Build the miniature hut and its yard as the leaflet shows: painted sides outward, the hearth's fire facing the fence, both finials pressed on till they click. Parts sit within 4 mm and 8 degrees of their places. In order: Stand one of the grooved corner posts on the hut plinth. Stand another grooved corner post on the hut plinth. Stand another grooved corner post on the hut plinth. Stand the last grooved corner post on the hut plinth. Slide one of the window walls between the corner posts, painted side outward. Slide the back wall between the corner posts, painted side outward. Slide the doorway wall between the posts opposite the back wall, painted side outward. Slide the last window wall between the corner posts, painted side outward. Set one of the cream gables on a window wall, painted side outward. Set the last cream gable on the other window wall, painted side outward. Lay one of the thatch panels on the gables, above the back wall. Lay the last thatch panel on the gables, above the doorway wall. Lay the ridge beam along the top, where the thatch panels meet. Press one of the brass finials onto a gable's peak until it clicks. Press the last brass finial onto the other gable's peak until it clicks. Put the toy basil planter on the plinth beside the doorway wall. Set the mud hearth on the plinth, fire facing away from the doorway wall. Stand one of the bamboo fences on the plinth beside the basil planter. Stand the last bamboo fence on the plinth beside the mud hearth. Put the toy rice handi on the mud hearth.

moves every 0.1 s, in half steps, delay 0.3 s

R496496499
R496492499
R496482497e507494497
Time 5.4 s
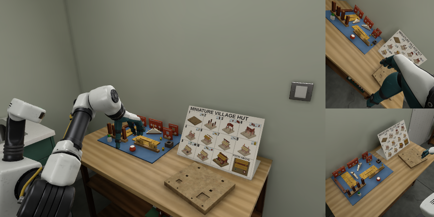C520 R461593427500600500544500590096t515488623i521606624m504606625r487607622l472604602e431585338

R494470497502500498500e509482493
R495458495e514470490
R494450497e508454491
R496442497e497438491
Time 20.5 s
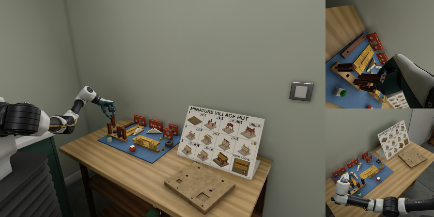C520 R407622571540587471559500581007t515531625i515561626m507545564r490541558l479541552e365601490

R592488427498506500500
R590496426498508500500
R590502426500508500500
R590506426500508500500
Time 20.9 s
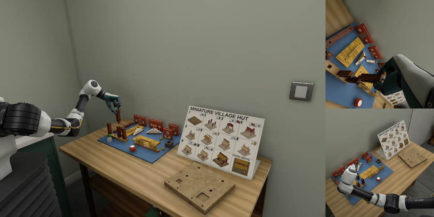C520 R421613560539587470562500578007t515531625i515561626m507545564r490541558l479541552e373606487

R590510426500506500500
R590512426500506500500
R588514426500506500500
R588514426500506498500
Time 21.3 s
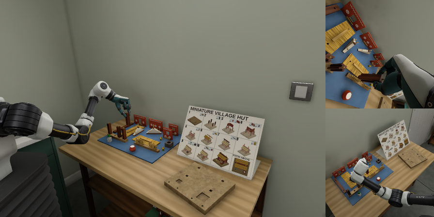C520 R440613546537587468566500575007t515531625i515561626m507545564r490541558l479541552e387614481

R588516428500506498500
R588518426500506500500
R588520426498506500500
R586522428498506500500
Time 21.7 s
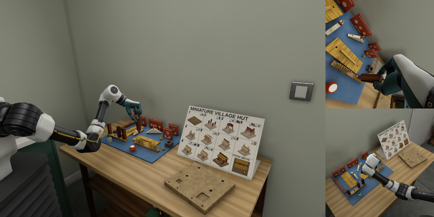C520 R458617531536587466569500573007t515531625i515561626m507545564r490541558l479541552e403620469

R588522428500506498500
R585522430502506498500
R579522433
R567520441500504500500
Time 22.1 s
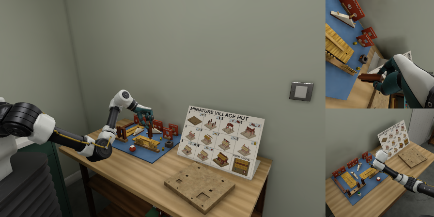C520 R476622517534587464572501570007t515531625i515561626m507545564r490541558l479541552e421620453

R550516456
R533510471
R515504486
hold
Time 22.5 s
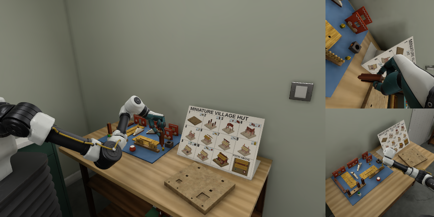C520 R492627504534587463574500567007t515531625i515561626m507545564r490541558l479541552e436615434

hold
hold
hold
hold
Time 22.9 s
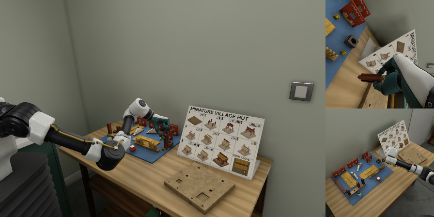C520 R497629500533587463574500567007t515531625i515561626m507545564r490541558l479541552e440611428

B498497500
B495491500
B492484500
B489478500
B486473500
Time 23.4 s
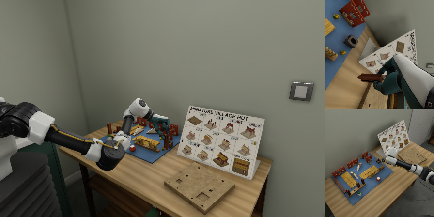C520 R497629500534587463574500567007t515531625i515561626m507545564r490541558l479541552e440611428

B483469500
B482466500
B481464500
B480463500
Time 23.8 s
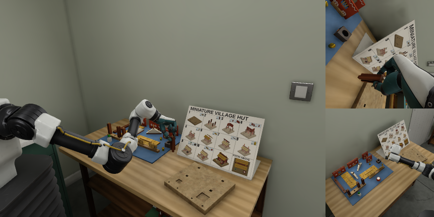C520 R507630493533587463574500567007t515531625i515561626m507545564r490541558l479541552e449611422

B481463500
B482464500
B483467500
B485472500
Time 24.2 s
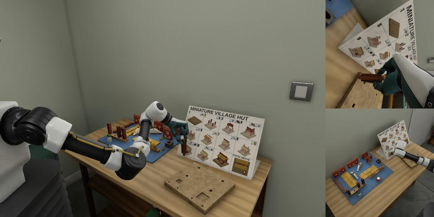C520 R522629483533587463574500567007t515531625i515561626m507545564r490541558l479541552e463611413

B487477500
B490482500
B494488500
hold
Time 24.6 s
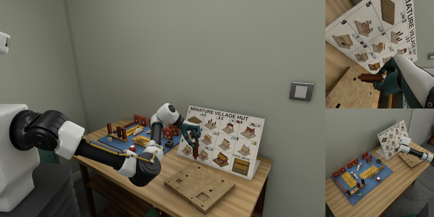C520 R535630475533587463574500567007t515531625i515561626m507545564r490541558l479541552e476611404

hold
hold
hold
hold
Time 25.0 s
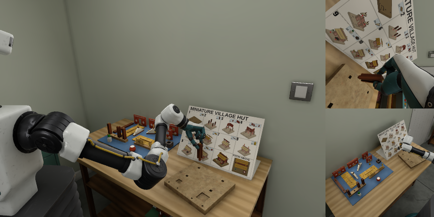C520 R538629472533587463574500567007t515531625i515561626m507545564r490541558l479541552e481611401

hold
hold
hold
hold
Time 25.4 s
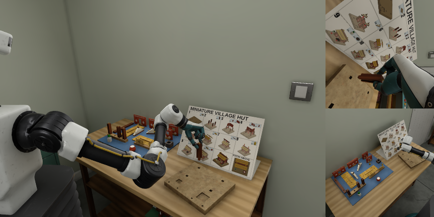C520 R538629472533587463574500567007t515531625i515561626m507545564r490541558l479541552e481611401

R496512497500498500500
R495528495498494502500
R495536493
R497530495
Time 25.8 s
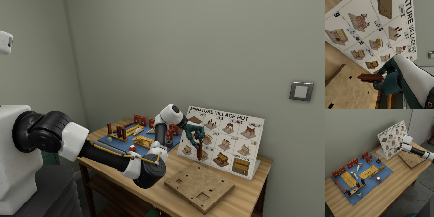C520 R538629472533587463574500567007t515531625i515561626m507545564r490541558l479541552e481611401

R496518497
hold
hold
hold
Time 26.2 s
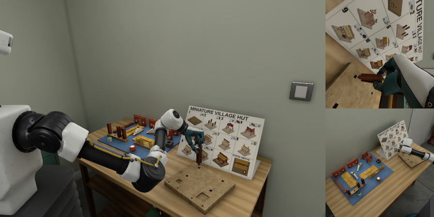C520 R538636472534587463573501569007t515531625i515561626m507545564r490541558l479541552e480613398

hold
hold
R498494500
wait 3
R498504500500498500500
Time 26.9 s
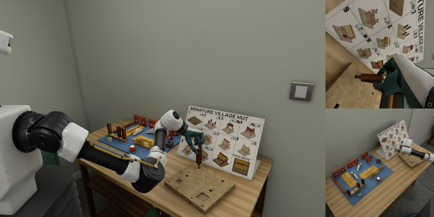C520 R538637472534587463573501569007t515531625i515561626m507545564r490541558l479541552e480613398

R498510498
R498512498
R498506498
R498502500
hold
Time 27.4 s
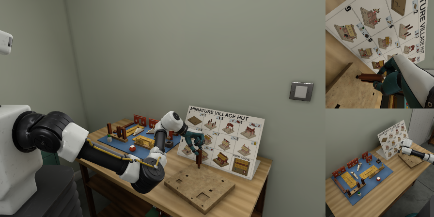C520 R538639472534587463572502569007t515531625i515561626m507545564r490541558l479541552e480614398

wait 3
R496498499502500498500
R496500499
R496504497
R498506498
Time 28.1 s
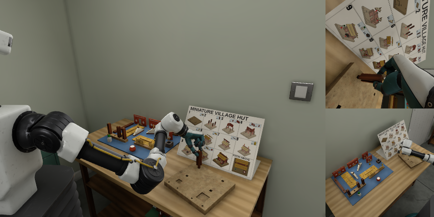C520 R538640472534587463572501569007t515531625i515561626m507545564r490541558l479541552e479614398

R498506498
R498506500
R498506500
R498508500
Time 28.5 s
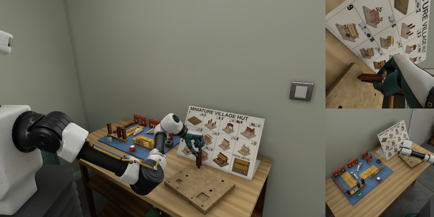C520 R538641472534587464572500569007t515531625i515561626m507545564r490541558l479541552e479615397

R498506498
R496504497
hold
R498498500
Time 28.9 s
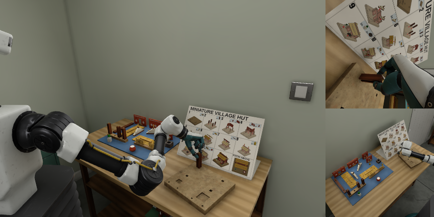C520 R538643472534587464572500569007t515531625i515561626m507545564r490541558l479541552e478616397

hold
hold
Rt501506498i501494498r500501500
Rt500502500i500498500
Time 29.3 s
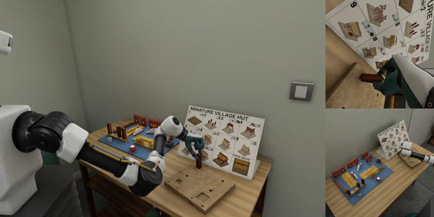C520 R538644472534587464572500569007t515531625i515561626m507545564r490541558l479541552e478616397

Rt500499500i500501500r500499500
Rt500497500i500503500r500499500
Rt500495500i499505500
Rt500491500i499510499m500501503r500500503l500498502
Rt500495500i499507499m500499507r500499504l501498503
Rt500498500m500499505l500499506
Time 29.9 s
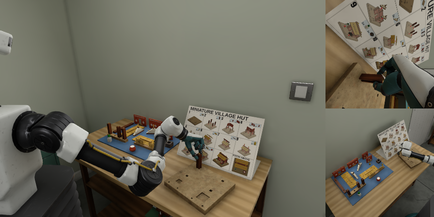C520 R538644472534587464572500569010t515529625i515563626m507545564r490541558l479541552e478616397

Rr500498503l500500504
Ri500499500m499500502r500500502l500500503
Rr500500502
Rr500500502l501500501
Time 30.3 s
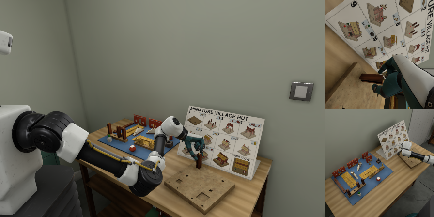C520 R538644472534587464572500569020t515523625i514571625m507544570r490540562l479539557e478616397

Rm500500502r500500502
Rm500500502l500500501
Rm500500502r500501501
Rm500500502r500501501
R498486500
R496470499
R494452501i500499500
R489442504
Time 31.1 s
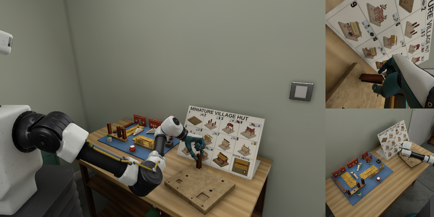C520 R538644472534587464572500569019t515523625i515570625m506543573r490540566l478539560e478616397

R473442518503498505500
R449450538507498507500
R426460554508498510500
R412468564510498512500
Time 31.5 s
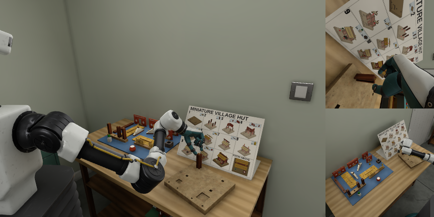C520 R536635473534587464572500569019t515523625i515570625m506543574r490540566l478539560e480613398

R405472569512496514500
R405478569512496514500
R405480569512496512500
R405484569512496512500
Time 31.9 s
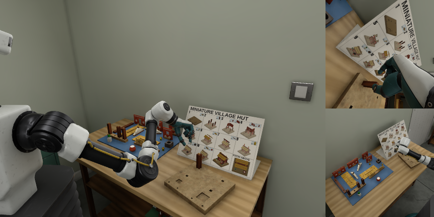C520 R522628484528591471571501571019t515523625i515570625m506543574r490540566l478539560e474618409

R405486569512496514500
R405486569512496514500
R405488569512498514500
R405490569512498512500
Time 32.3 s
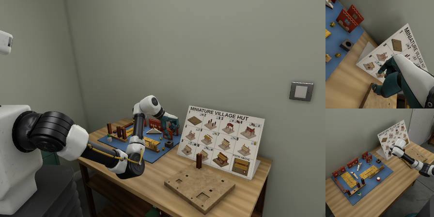C520 R503625498521596479568501573019t515523625i515570625m506543574r490540566l478539560e459623425

R405492569512496512500
R405492569512496514500
R405492569512496514500
R405494569512496512500
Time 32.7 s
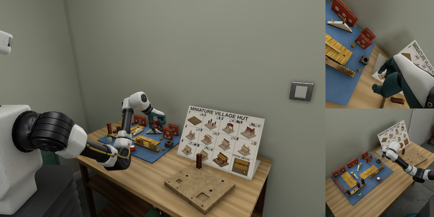C520 R484624513512598487567502574019t515523625i515570625m506543574r490540566l478539560e443623439

R405496567512496512500
R405498567512496514500
R405498569514496515500
R405500569514496513500
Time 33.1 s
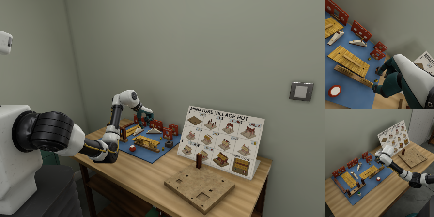C520 R465623527503600495564502576019t515523625i515570625m506543574r490540566l478539560e429620448

R403502568514498513500
R405504569512498512500
R405508569512496514500
R407510567512496514500
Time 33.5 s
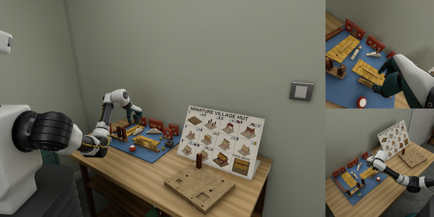C520 R446624542494600504562501578019t515523625i515570625m506543574r490540566l478539560e417615453

R414516562512496512500
R424522554512498510500
R444526539509498508500
R468528521
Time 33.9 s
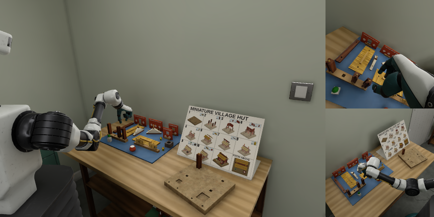C520 R427626556484598510561501580019t515523625i515570625m506543574r490540566l478539560e407609458

R486520508504500503500
R496510499
hold
hold
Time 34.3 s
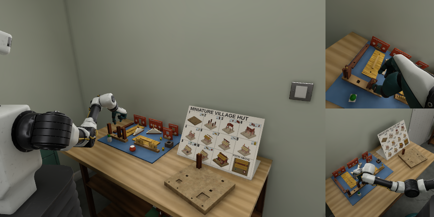C520 R417632564480597515560500580019t515523625i515570625m506543574r490540566l478539560e403605459

hold
R498510498
R498522498
R499536496
R499538496
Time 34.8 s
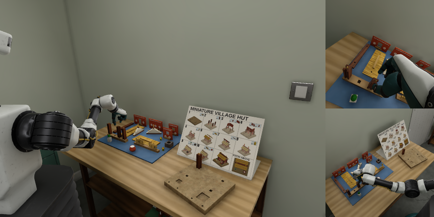C520 R417633564479597516560500580019t515523625i515570625m506543574r490540566l478539560e403606459

R498534498
R498520500
R498510498
hold
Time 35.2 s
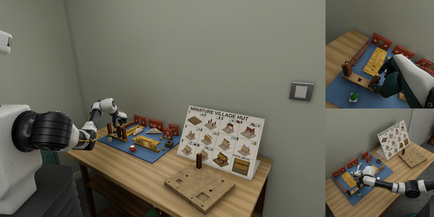C520 R417639563479597515560500580019t515523625i515570625m506543574r490540566l478539560e403608458

hold
hold
Rt500506500i500495500
hold
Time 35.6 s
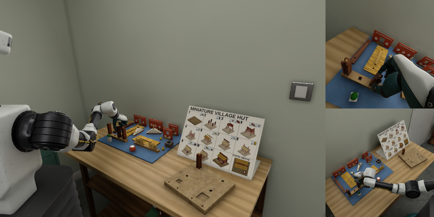C520 R417643563479597515560500580019t515523625i515570625m506543574r490540566l478539560e403609457

Rt500506500i500495500
Rt500505500i500495500
Rt500505500i500495500
Rt500505500i501495500
Rt500502499i500498499
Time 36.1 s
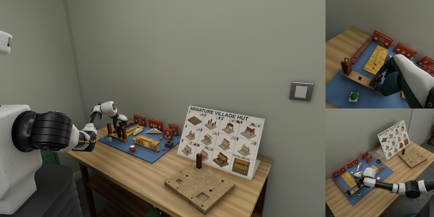C520 R417643563479597516560500580011t515529625i515566625m506543574r490540566l478539560e403609457

Rt501506498i501494498m500500499r500500499l501500499
Rt501507497i501492497m500500497r500500497l501500497
Rt501508498
Ri501493498m500500497r500500497
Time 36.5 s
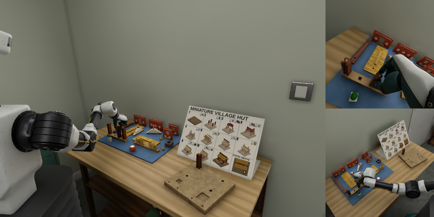C520 R417643563479597516560500580007t515532625i515563626m506543574r490540566l478539560e403609457

Rm500500497r500500497l500500498
Rm500500497l500500498
Rm500500497r500500497l500500498
Rm500500497l500501498
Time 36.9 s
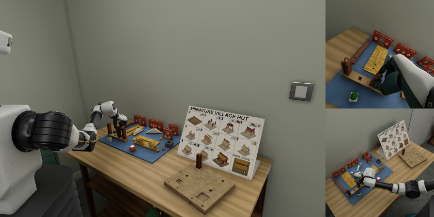C520 R417643563479597515560500580006t515532624i515562625m506544571r490540563l479539557e403609457

R498494498
R498478498m500500497r500501498l500501498
R498458498
R496430499
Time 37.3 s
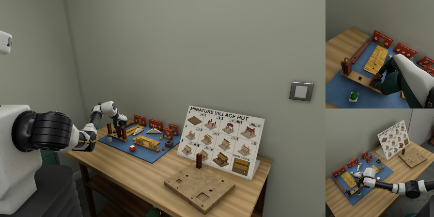C520 R417643563479597516560500580006t515532624i515562625m506544567r490540560l479540554e403609457

R496408499m500501499r499501499l500501499
R498392500
R501390496
R506404491500498498500
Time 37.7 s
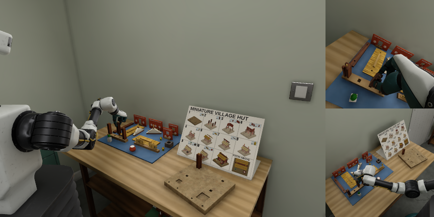C520 R417634564479597516560500580006t515532624i515562625m506544565r490541558l478541553e403608458

R516424480498494498500
R538444458498486500500
R560458437500476500500
R577474420500470500500
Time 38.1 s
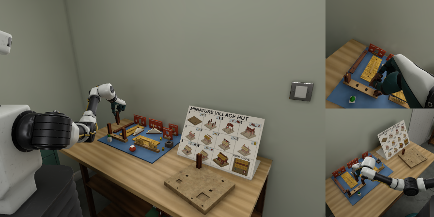C520 R418614563480597516559499581007t515532624i515562625m507545564r490542557l478542552e403600462

R582484415500468500500
R582492415500468500500
R582496413500468500500
R582500413498468502500
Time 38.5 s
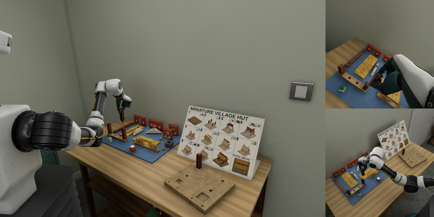C520 R430607550478597512546499589007t515532624i515562625m507545564r490542557l478542552e411605460

R582502413498468502500
R584504413500468500500
R582506413500468500500
R582510413500468500500
